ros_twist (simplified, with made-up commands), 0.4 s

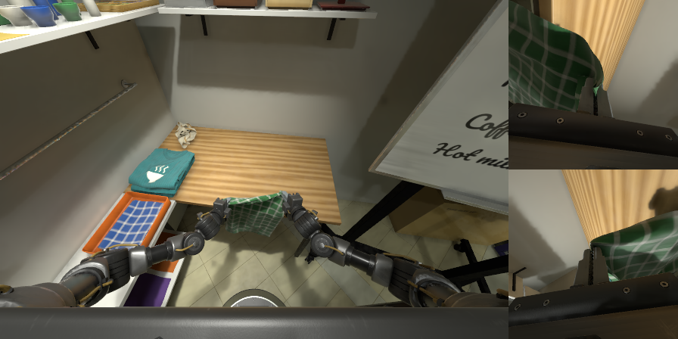R 568 -142 155, 89 25 -38, -41 6 -91, 3. L 571 129 92, 85 -26 -47, 46 -7 88, 3. Base. Head 0 49. Camera 127 0 838, 66 0 -75, 0 -100 0

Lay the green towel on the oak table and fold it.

right_twist: {linear: {x: 0.107, y: -0.029, z: 0.000}, angular: {x: 0.00, y: 0.03, z: 0.00}}
right_gripper: {position: 0.005}
left_twist: {linear: {x: 0.102, y: -0.026, z: 0.010}, angular: {x: 0.00, y: 0.03, z: 0.00}}
left_gripper: {position: 0.000}
cmd_vel: {linear: {x: 0.000, y: 0.000}, angular: {z: 0.000}}
head: {pan: 0.00, tilt: 0.00}
